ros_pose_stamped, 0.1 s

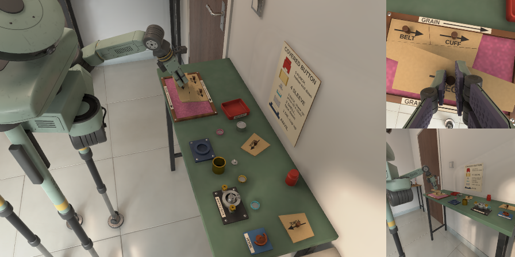R 530 342 955, 38 18 -91, 43 -90 0, 11. Base. Camera 591 -670 1740, -1 68 -73, 100 2 1
pose: {position: {x: 0.5296, y: 0.3418, z: 0.9555}, orientation: {x: -0.952, y: -0.215, z: -0.210, w: 0.046}}
gripper: {position: 0.0114}
base: {forward: 0.0000, left: 0.0000, turn_left: 0.000}

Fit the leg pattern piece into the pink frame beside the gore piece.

pose: {position: {x: 0.4999, y: 0.3833, z: 0.9375}, orientation: {x: -0.951, y: -0.222, z: -0.209, w: 0.049}}
gripper: {position: 0.0004}
